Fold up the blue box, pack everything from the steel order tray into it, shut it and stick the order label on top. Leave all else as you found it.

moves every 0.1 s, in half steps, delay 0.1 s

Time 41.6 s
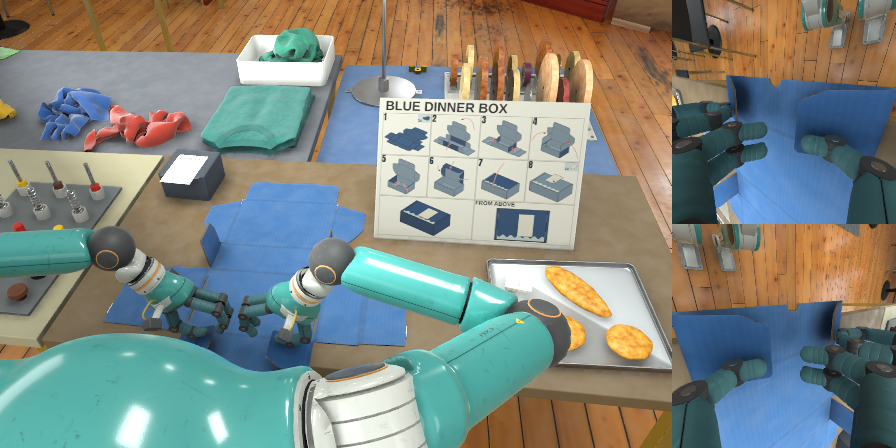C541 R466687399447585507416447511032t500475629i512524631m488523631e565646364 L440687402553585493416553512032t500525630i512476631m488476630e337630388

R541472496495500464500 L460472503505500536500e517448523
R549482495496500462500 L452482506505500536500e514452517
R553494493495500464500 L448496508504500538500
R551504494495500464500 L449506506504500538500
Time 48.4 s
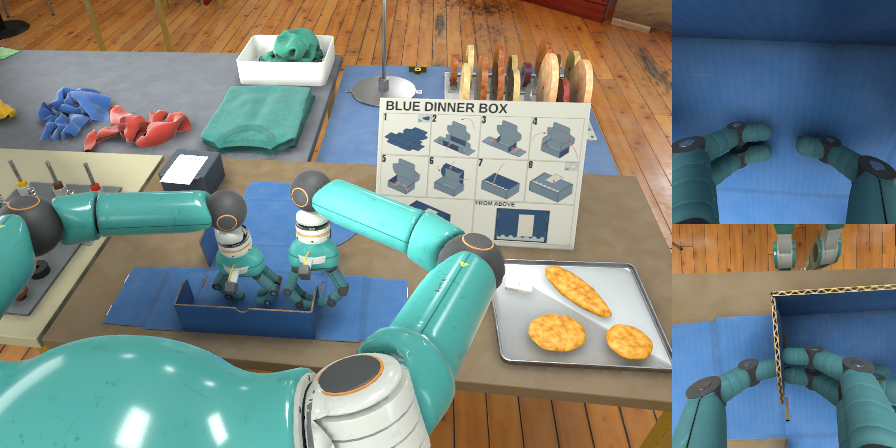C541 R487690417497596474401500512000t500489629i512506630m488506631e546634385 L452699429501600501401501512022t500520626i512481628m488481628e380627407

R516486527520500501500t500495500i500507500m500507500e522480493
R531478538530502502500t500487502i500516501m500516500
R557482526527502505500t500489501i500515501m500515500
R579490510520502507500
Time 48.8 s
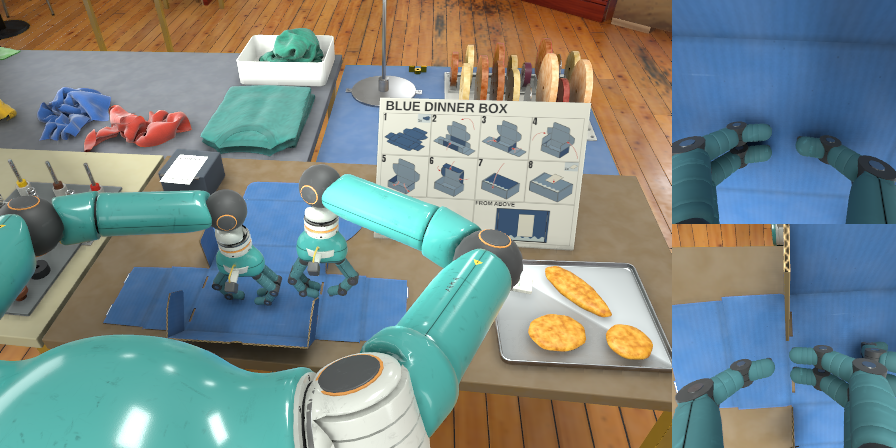C541 R492686423495599490401497513020t500480630i512516630m488517631e551630383 L452699429501600501401501512022t500520626i512481628m488481628e380627407

R595496498516500506500
R601500487510500506500
R604502481506500508500
R590502482502500507500
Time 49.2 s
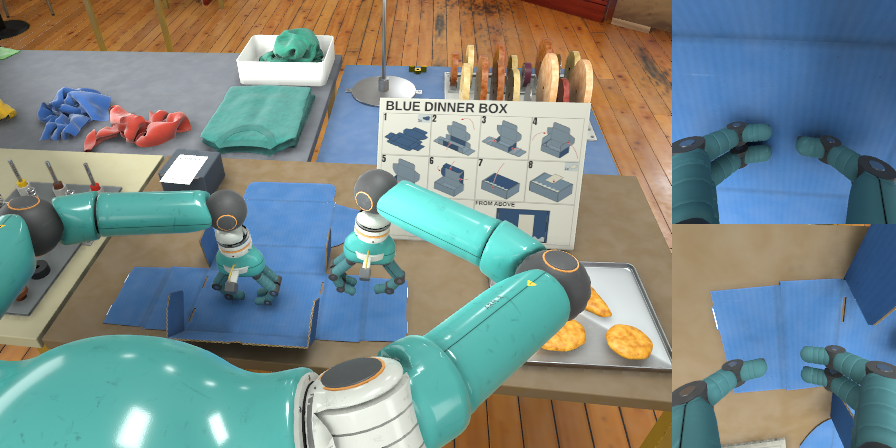C541 R513685421490600501401490512032t500475629i512524631m488524631e568627369 L452699429501600501401501512022t500520626i512481628m488481628e380627407

R548502491
R513502501
L494530495
hold
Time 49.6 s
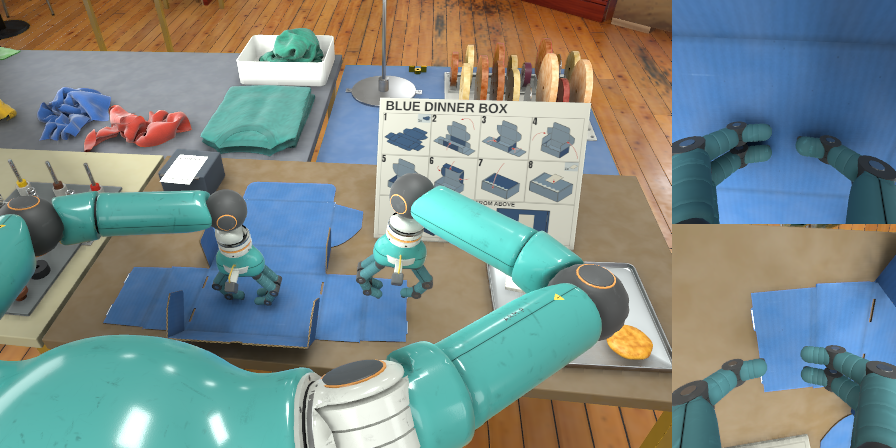C541 R522685419488599501401488512032t500475630i512524631m488524631e575624360 L452699429501600501401501512022t500520626i512481628m488481628e380627407

hold
hold
R499504504
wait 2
R518532507500498500500
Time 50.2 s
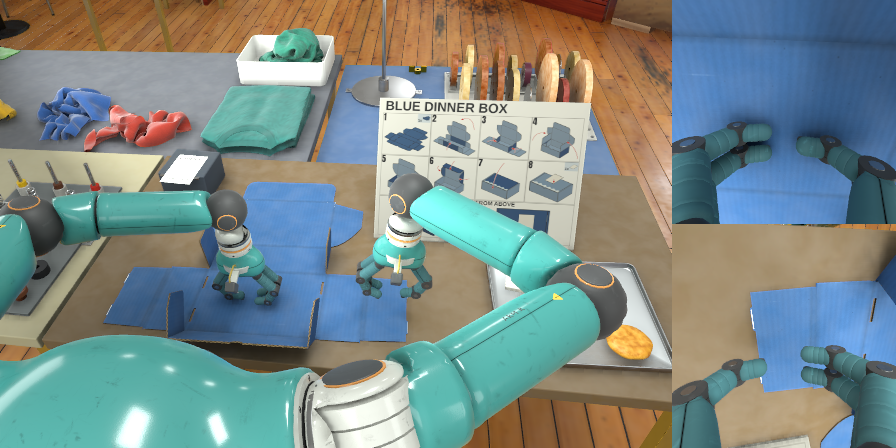C541 R522686419488599501401488512032t500475630i512524631m488524631e574625360 L452699429501600501401501512022t500520626i512481628m488481628e380627407

R533558510500496500500
R529554507e502512491
R514536505500498500500
R505524504
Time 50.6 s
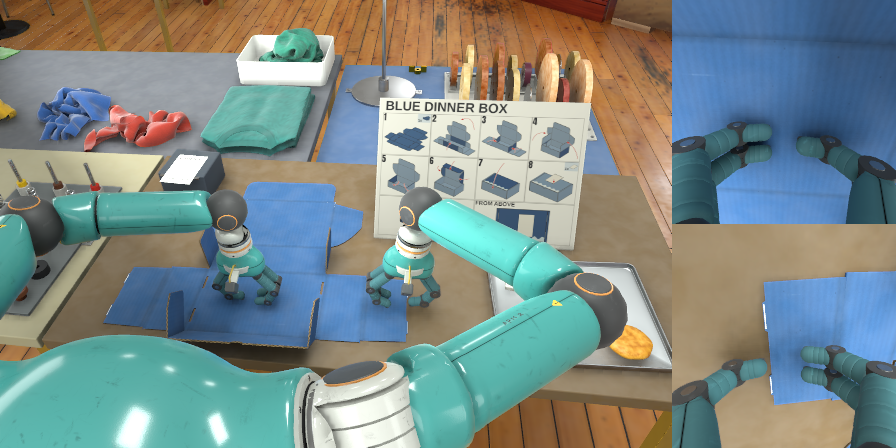C541 R527694420488599501401488510032t500475630i512524631m488524631e575627359 L452699429501600501401501512022t500520626i512481628m488481628e381627407

R500520503
R500510503
hold
R499508502
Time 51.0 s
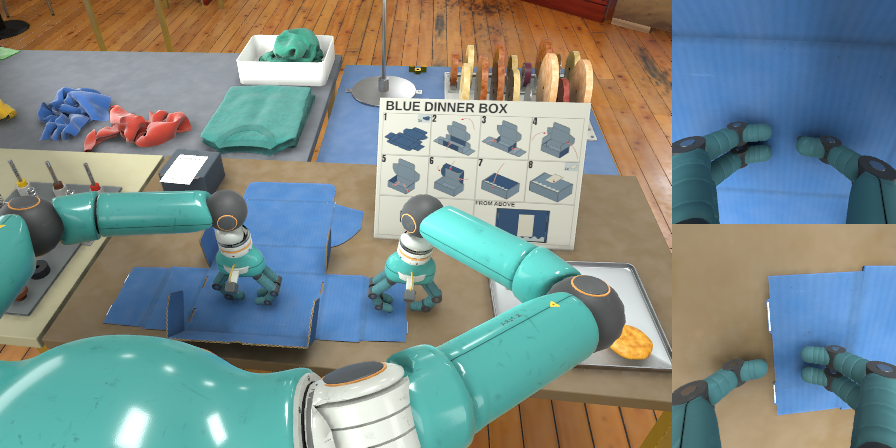C541 R528697421489599501401489510031t500476628i512524631m488524631e574629359 L452699429501600501401501512022t500520626i512481628m488481628e381626407

hold
R499506502t500499502
R496502502
R493500502t500498503
R490500502
R487502502
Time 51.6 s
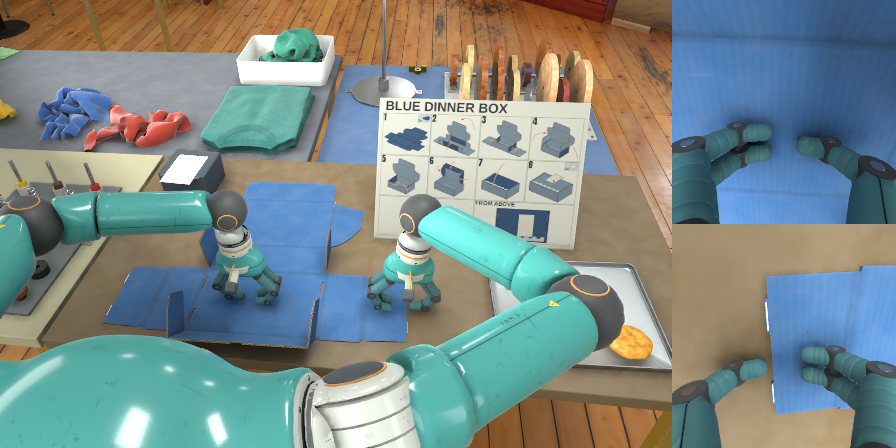C541 R527697421489599501401489510033t500475630i512524631m488524631e574629359 L452699429501600501401501512022t500520626i512481628m488481628e381626407

R487502502
R487504502
R487504502
R485504502t500501500
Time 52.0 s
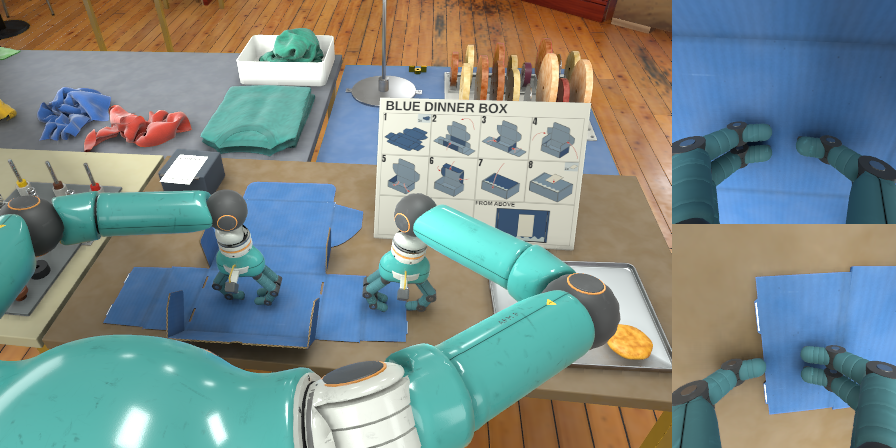C541 R525697421489599501401489510034t500473630i512524631m488524631e574629360 L452699429501600501401501512022t500520626i512481628m488481628e381626407

R500502503500500500500
R504504501t500504499
Rt500504499
R499502502499500502500t500503499
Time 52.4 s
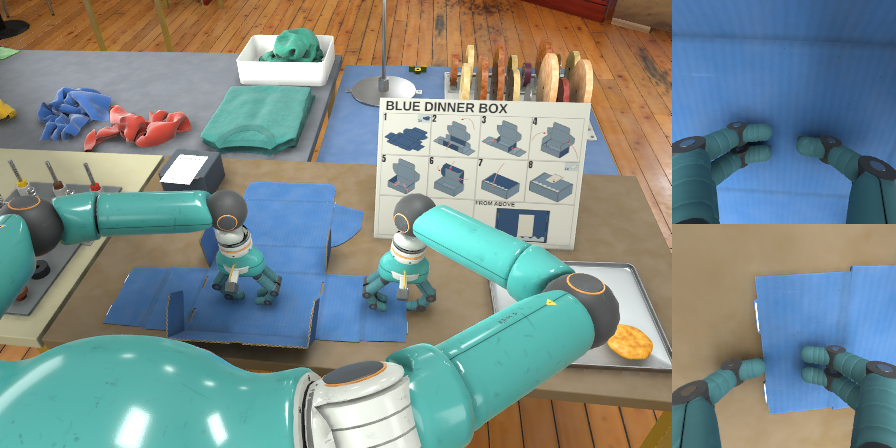C541 R525697421489599501401489510034t500474630i512524631m488524631e574629360 L452699429501600501401501512022t500520626i512481628m488481628e381626407

hold
Rt500503499
hold
R493502502500500503500t500503499
R489500501
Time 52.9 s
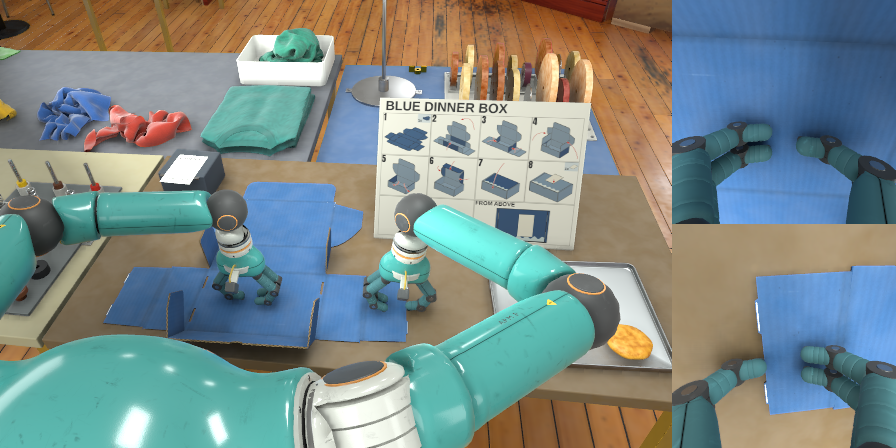C541 R525697421489599501401489510033t500474630i512524631m488524631e574629360 L452699429501600501401501512022t500520626i512481628m488481628e381626407

R489496501500498503500t500504499
R490490499
R492484501t500506498
R490478502t500507497
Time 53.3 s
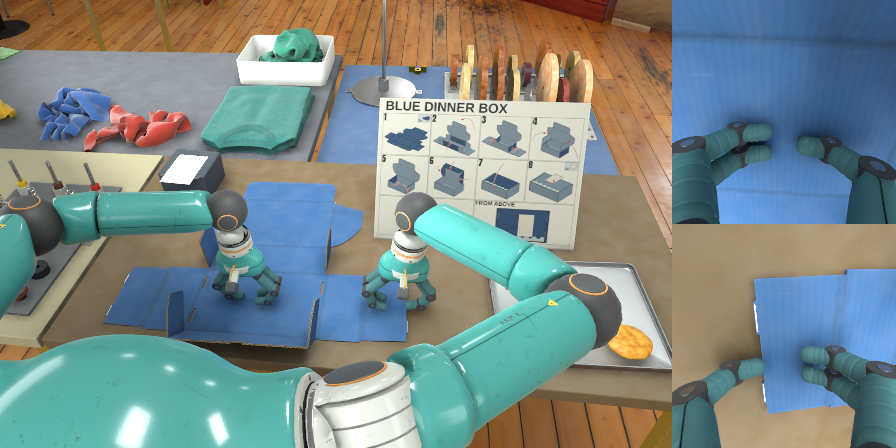C541 R525695421488599501401488510035t500472631i512524631m488524631e574629360 L452699429501600501401501512022t500520626i512481628m488481628e381626407

R486472504
R483470504
R479470503t500508496
R475468505
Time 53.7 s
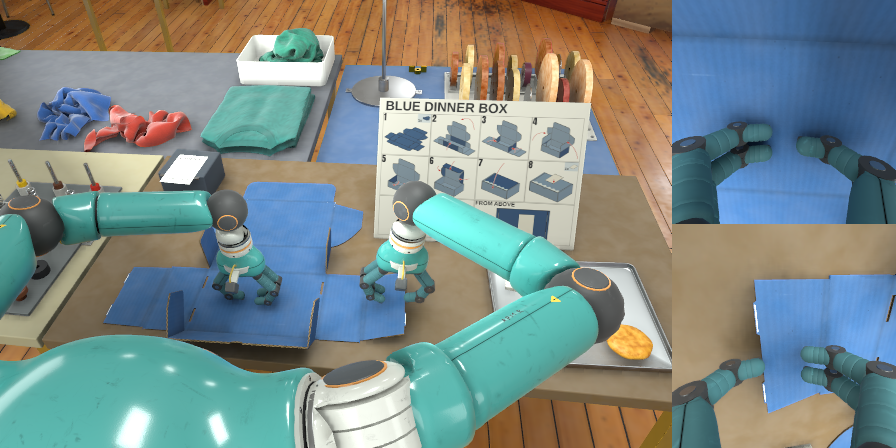C541 R524689421488599501401488510035t500472631i512524631m488524631e574626360 L452699429501600501401501512022t500520626i512481628m488481628e381626407

R469470505t500509496
R464474505
R461478506t500508498
R464482505t500502500
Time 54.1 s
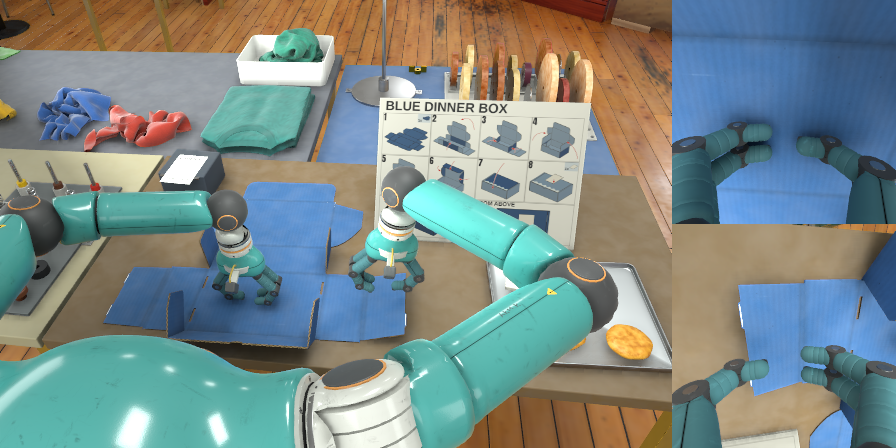C541 R518683421487599501401487510028t500479627i512524631m488524631e573624363 L452699429501600501401501512022t500520626i512481628m488481628e381626407

R468484506t500496502
R466488505t500495503
R465492507500500506500t500496502
R465494507501500511500
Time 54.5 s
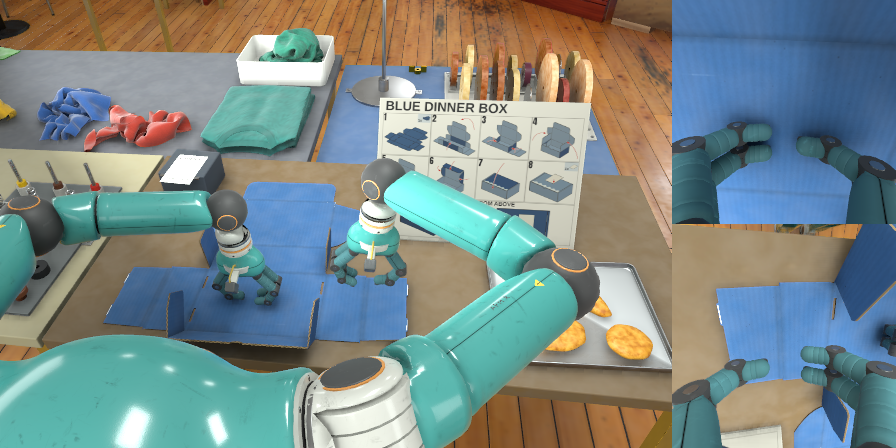C541 R510679422487599502401487510030t500477629i512524631m488524631e569625368 L452699429501600501401501512022t500520626i512481628m488481628e381626407

R469498505501500514500
R472500505501500514500t500499500
R472502505501500514500
R475504505499500513500
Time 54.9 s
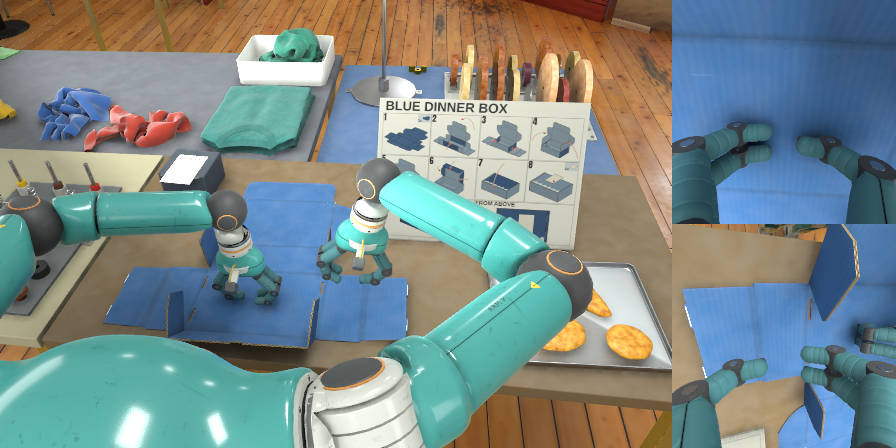C541 R503678423477597503403476509032t500475629i512524631m488524631e568627369 L452699429501600501401501512022t500520626i512481628m488481628e381626407

R486504504501500508500
hold
R500502503
hold
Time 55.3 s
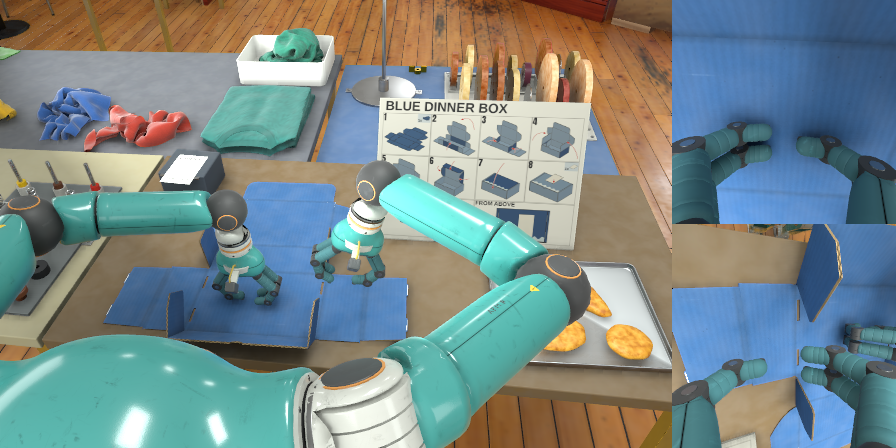C541 R500679423472596503405472509032t500475629i512524631m488524631e568628368 L452699429501600501401501512022t500520626i512481628m488481628e381626407

R502502501
R527492500498500493500
R559484499498502485500
R574498498498502485500e521472479
R576522495498500487500
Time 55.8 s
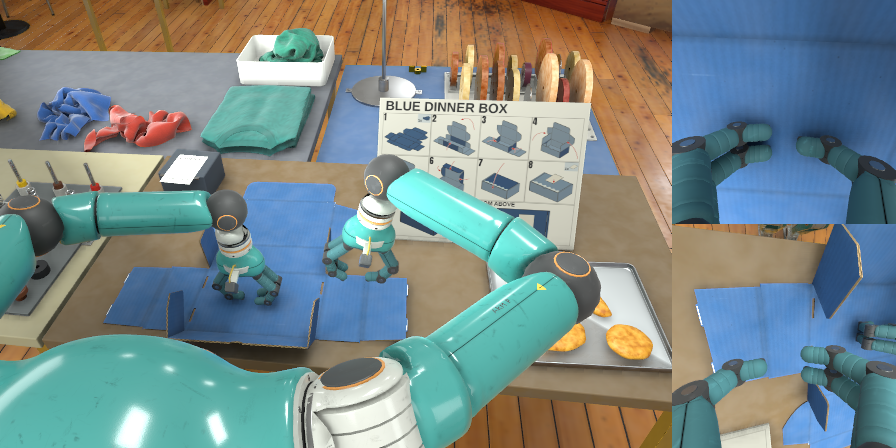C541 R508677423479598503403478510032t500475629i512524631m488524631e569626367 L452699429501600501401501512022t500520626i512481628m488481628e381626407

R576538495499500489500
R573546495498500490500
R558554497498500493500
R540564500500500494500
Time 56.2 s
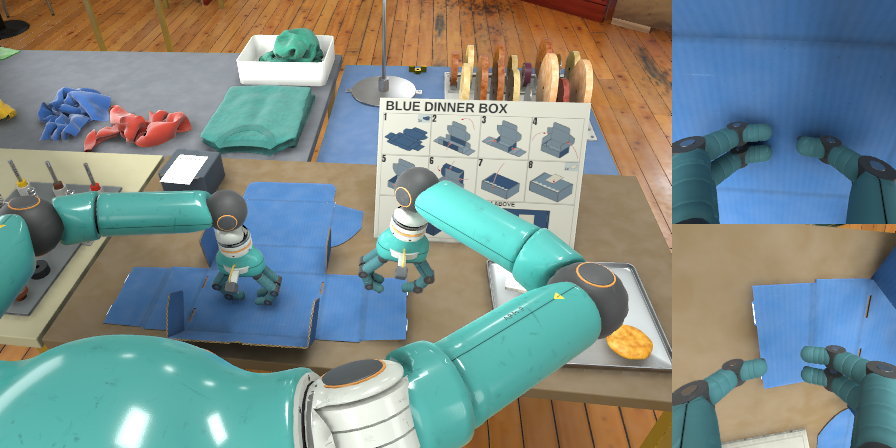C541 R525685421486599501402486510032t500475629i512524631m488524631e575624360 L452699429501600501401501512022t500520626i512481628m488481628e381626407

R516558500
R493544502
R486524504
R486510504
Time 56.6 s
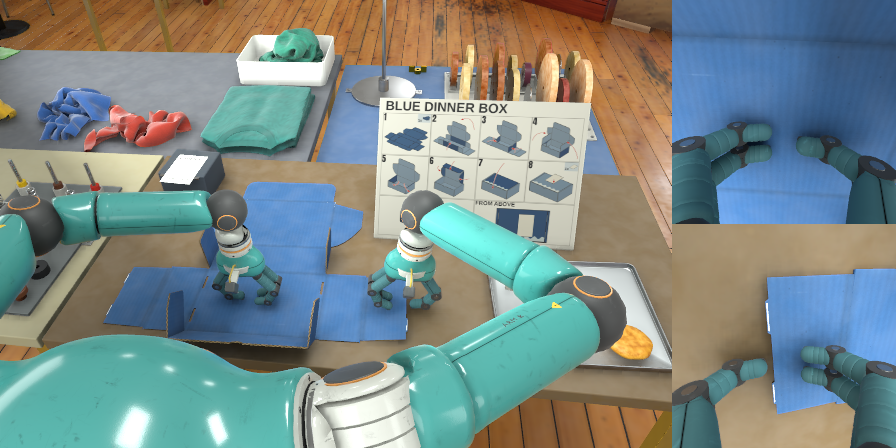C541 R527696421488599501401488510032t500475629i512524631m488524631e575628359 L452699429501600501401501512022t500520626i512481628m488481628e381626407

R486502504
R490500502
R493494502
R492486503
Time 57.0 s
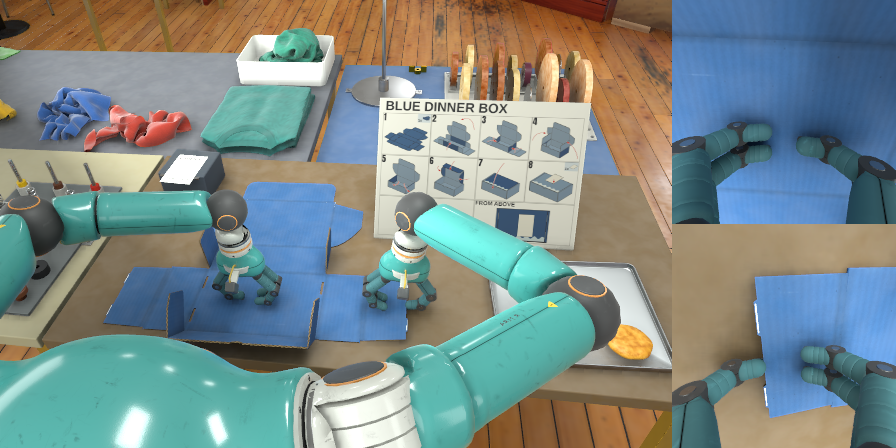C541 R525696421488599501401488510034t500473630i512524631m488524631e574630360 L452699429501600501401501512022t500520626i512481628m488481628e381626407

R489476504t500502500
R486470504t500503499
R482468503t500504499
R478470504
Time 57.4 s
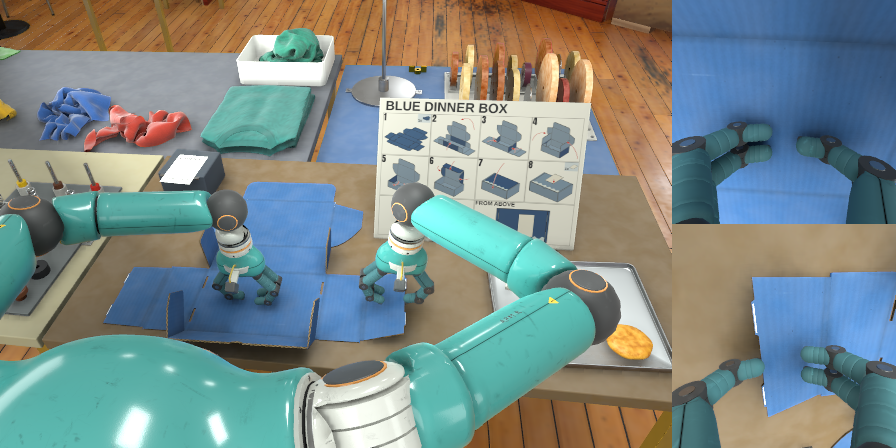C541 R523690421488599501401488511035t500472630i512524631m488524631e574628361 L452699429501600501401501512022t500520626i512481628m488481628e381626407

R475472505t500505499
R470476503t500506499
R466480505t500506498
R462482504t500507498
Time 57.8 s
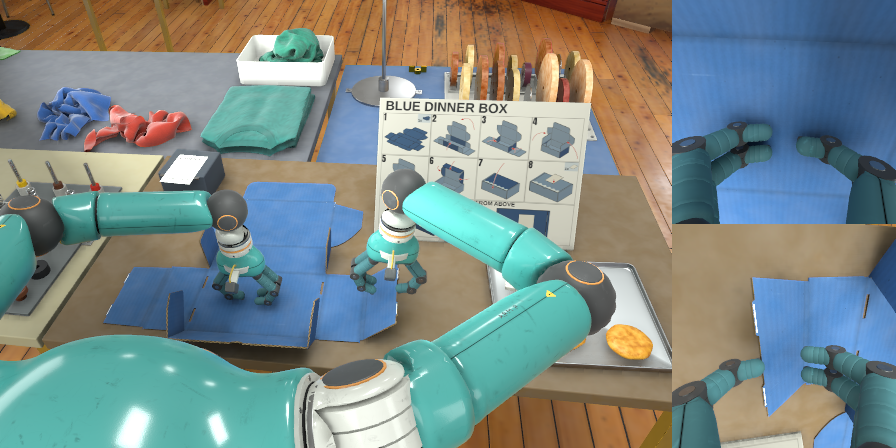C541 R519684422489599502401489511035t500472630i512524631m488524631e572626363 L452699429501600501401501512022t500520626i512481628m488481628e381626407

R459488504
R458492506e483498522
R459496504499500507500t500504501
R462492507499500513500t500502501
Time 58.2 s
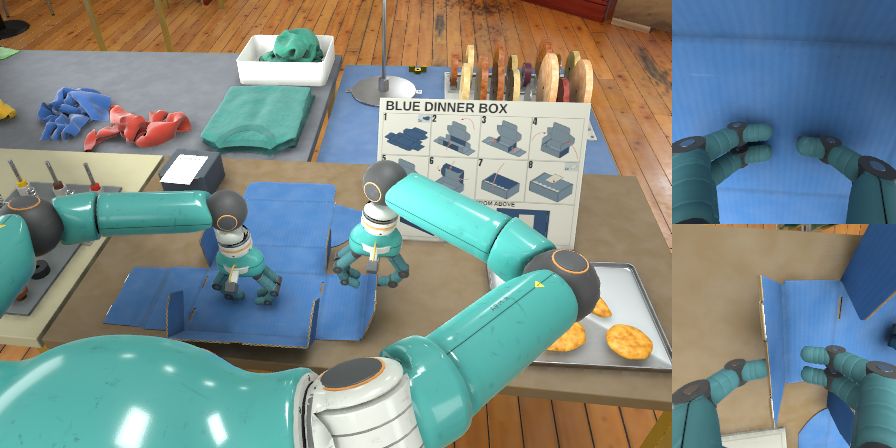C541 R511681422488599501401488511029t500478628i512524631m488524631e569625367 L452699429501600501401501512022t500520626i512481628m488481628e381626407

R465494507500500516500t500501501
R466498505502500515500t500500501
R465504504502500515500t500500501
R465506504501500517500t500499501
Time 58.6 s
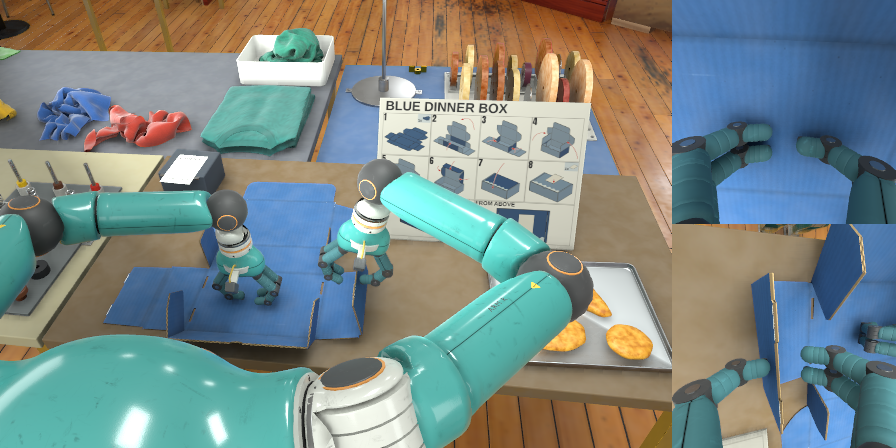C541 R503679423477597503403477510030t500477630i512524631m488524631e568627368 L452699429501600501401501512022t500520626i512481628m488481628e381626407

R476506506t500499500
hold
hold
Rt500500499
